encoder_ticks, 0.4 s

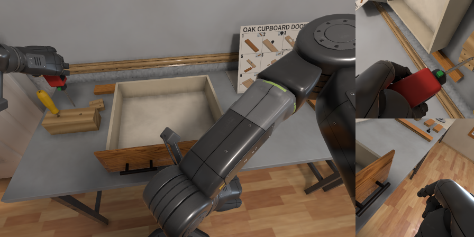R joints 104 -1 -105 136 -87 109 29, 235 -60 152, 21 9 -97, 37 -93 0, 72, tips 15 -13 123, 15 106 124, 7 43 74, -10 40 66, -21 39 59. L joints 111 84 -105 108 -105 43 123, 516 446 264, 67 50 -55, -44 86 25, 14, tips 21 -32 123, 24 -74 126, 5 -49 111, -10 -37 102, -21 -40 100. Torso joints 296. Base. Head 5 48. Camera 78 7 583, 64 6 -76, 9 -100 0
3232,2033,853,3600,1054,3289,2380,72,15,-13,123,15,106,124,7,43,74,-10,40,66,-21,39,59,3316,3001,855,3280,852,2534,3444,14,21,-32,123,24,-74,126,5,-49,111,-10,-37,102,-21,-40,100,296,0,0,2048,2104,2595

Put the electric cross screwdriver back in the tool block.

3232,2029,856,3607,1059,3290,2394,72,15,-13,123,15,106,123,7,44,74,-10,40,66,-22,39,59,3321,3008,859,3291,850,2543,3448,1,19,-56,114,23,-63,125,5,-43,107,-10,-32,95,-20,-38,99,296,3,0,2047,2104,2594
